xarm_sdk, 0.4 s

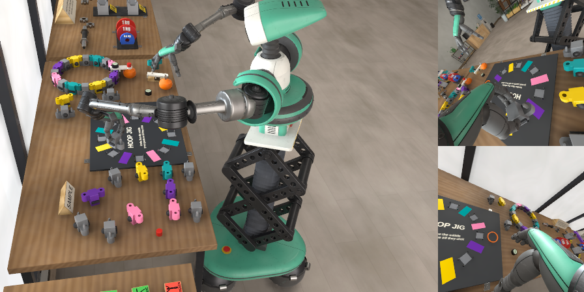R 496 -79 225, 0 0 -100, 100 0 0, 96, tips 15 -12 123, 21 106 124, 4 106 125, -13 107 122, -28 104 102. L 543 304 126, 1 0 -100, 24 97 0, 30, tips 15 -24 124, 24 -69 125, 7 -70 125, -10 -42 56, -22 -41 51. Base. Camera -190 1517 1187, 20 -76 -62, -95 -31 8
right.set_servo_cartesian([495.7, -79.5, 225.4, -179.9, 0.0, 90.0])
right.set_gripper_position(850)
right.move_thumb(14.9, -12.0, 123.1)
right.move_index(21.1, 105.6, 124.2)
right.move_middle(3.9, 106.3, 125.3)
right.move_ring(-12.6, 106.7, 121.6)
right.move_little(-28.1, 104.4, 102.2)
left.set_servo_cartesian([542.9, 304.4, 126.1, 179.8, 0.3, 165.9])
left.set_gripper_position(270)
left.move_thumb(15.4, -23.9, 123.8)
left.move_index(23.9, -69.3, 125.0)
left.move_middle(6.6, -69.5, 125.2)
left.move_ring(-10.1, -42.3, 56.1)
left.move_little(-22.1, -41.4, 50.9)
base.move(0.0, 0.0, 0.0)

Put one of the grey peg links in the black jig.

right.set_servo_cartesian([495.5, -79.6, 226.1, -179.9, 0.0, 90.0])
left.set_servo_cartesian([568.4, 283.0, 86.9, 180.1, 0.7, 163.9])
left.set_gripper_position(137)
left.move_thumb(17.2, -45.9, 117.9)
left.move_index(22.7, -58.0, 122.1)
left.move_middle(6.1, -58.0, 121.3)
left.move_ring(-10.5, -41.8, 56.7)
left.move_little(-21.8, -41.4, 50.8)
base.move(0.0, -0.1, 0.0)
